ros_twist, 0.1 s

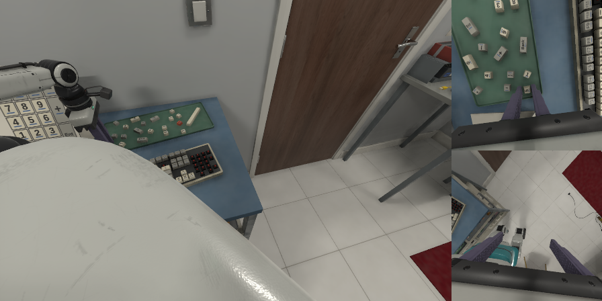R 314 -200 1265, 0 0 -100, 0 -100 0, 128. L 182 662 869, 0 0 -100, -48 -88 0, 25. Base. Head 41 49. Camera 129 52 1337, 50 44 -75, 66 -75 0

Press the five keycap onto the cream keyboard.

right_twist: {linear: {x: 0.000, y: 0.000, z: 0.000}, angular: {x: 0.00, y: 0.00, z: 0.00}}
right_gripper: {position: 0.128}
left_twist: {linear: {x: -0.001, y: 0.000, z: -0.033}, angular: {x: 0.02, y: -0.03, z: 0.00}}
left_gripper: {position: 0.025}
cmd_vel: {linear: {x: 0.000, y: 0.000}, angular: {z: 0.00}}
head: {pan: 0.00, tilt: 0.00}
